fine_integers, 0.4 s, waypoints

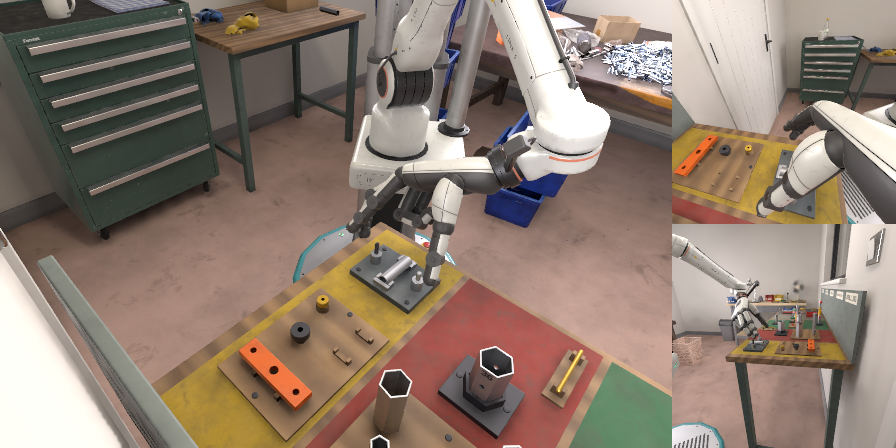R 590 15 96, 47 -37 -80, -60 -80 1, 130, tips 21 -13 176, 30 145 178, 7 133 178, -14 57 94, -30 56 84. Base. Camera 1096 -1 556, -76 -12 -64, -17 99 2
58997,1513,9578,26555,-8887,8787,13018,2139,-1251,17618,2990,14486,17816,667,13308,17826,-1425,5696,9386,-3027,5552,8409,0,0,0

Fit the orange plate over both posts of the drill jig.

59197,1390,9595,26634,-8694,8732,13630,2129,-1205,17624,3319,14488,17831,896,14611,17760,-1431,5691,9371,-3055,5544,8433,-3,6,0
